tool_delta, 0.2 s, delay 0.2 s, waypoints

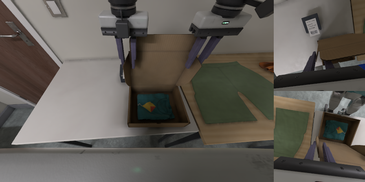R 230 241 307, 0 100 0, -100 0 -6, 29. L -34 240 306, 0 100 1, 100 0 -7, 29. Base. Head 0 54. Camera 488, 0 81 58, 100 0 0

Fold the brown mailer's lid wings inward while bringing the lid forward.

R490499500500500500499 L510499500500500500499 B492500500 E499499
